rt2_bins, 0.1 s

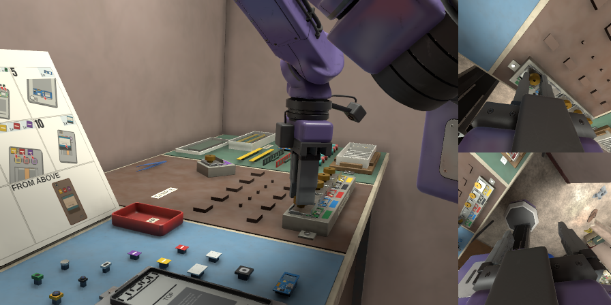R 338 -257 308, 0 0 -100, 0 -100 0, 94. L 325 162 52, 0 0 -100, 93 -37 0, 23. Base. Camera -158 587 252, 84 -50 -21, -50 -86 3

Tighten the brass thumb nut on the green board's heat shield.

0 128 128 128 128 128 128 0 127 128 128 128 128 91 222 128 128 128
